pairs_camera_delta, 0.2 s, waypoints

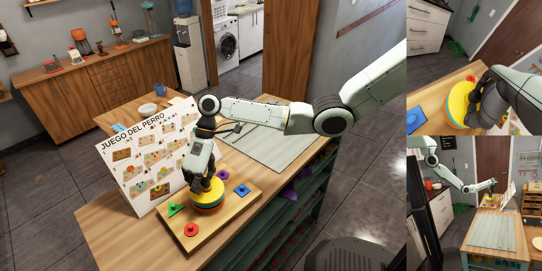R 5 163 753, 13 79 60, -51 57 -64, 20, tips 23 28 129, 23 83 130, 8 52 89, -13 49 79. Base. Camera 1590, -13 -79 -59

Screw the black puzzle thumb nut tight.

position x=+0 y=+0 z=-1 rotation rx=-2.0 ry=-10.1 rz=-7.8 grip=-7 thumb thumb_x=+0 thumb_y=+4 thumb_z=+0 index index_x=+1 index_y=-4 index_z=+0 middle middle_x=+0 middle_y=+0 middle_z=+0 ring ring_x=+0 ring_y=+0 ring_z=+0 | base forward=+0 left=+0 turn_left=+0.0
